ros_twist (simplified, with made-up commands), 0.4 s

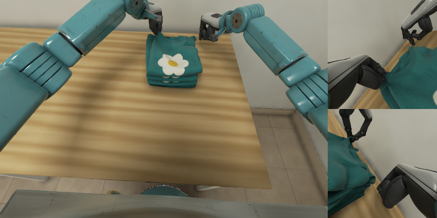R 759 -128 873, 27 14 -95, 86 41 31, 0, tips 21 44 80, 17 47 124, 6 44 74. L 727 60 909, 13 -8 -99, -95 29 -15, 0, tips 13 -49 120, 23 -55 125, 6 -53 124. Base. Camera 168 3 1267, 51 2 -86, 5 -100 0

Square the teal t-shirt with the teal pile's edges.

right_twist: {linear: {x: -0.012, y: -0.015, z: 0.054}, angular: {x: 0.00, y: 0.03, z: -0.06}}
right_gripper: {position: 0.000}
right_thumb: {thumb_x: 0.000, thumb_y: 0.000, thumb_z: 0.000}
right_index: {index_x: 0.000, index_y: 0.000, index_z: 0.000}
right_middle: {middle_x: 0.000, middle_y: 0.000, middle_z: 0.000}
left_twist: {linear: {x: 0.000, y: 0.000, z: 0.000}, angular: {x: 0.00, y: 0.00, z: 0.00}}
left_gripper: {position: 0.000}
left_thumb: {thumb_x: 0.000, thumb_y: 0.000, thumb_z: 0.000}
left_index: {index_x: 0.000, index_y: 0.000, index_z: 0.000}
left_middle: {middle_x: 0.000, middle_y: 0.000, middle_z: 0.000}
cmd_vel: {linear: {x: 0.000, y: 0.000}, angular: {z: 0.000}}
